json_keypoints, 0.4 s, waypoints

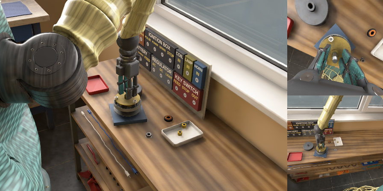R 653 -359 119, -1 0 -100, -73 -68 1, 36. Base. Camera -564 -397 898, 84 -2 -55, -1 -100 2
{"arm": {"points": [653.3, -358.5, 238.6, 673.2, -339.4, 118.4, 631.9, -377.7, 118.7]}, "base": [0.0, 0.0, 0.000]}

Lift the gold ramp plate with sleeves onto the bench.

{"arm": {"points": [652.5, -357.8, 228.6, 672.9, -338.8, 108.5, 631.6, -377.1, 108.6]}}
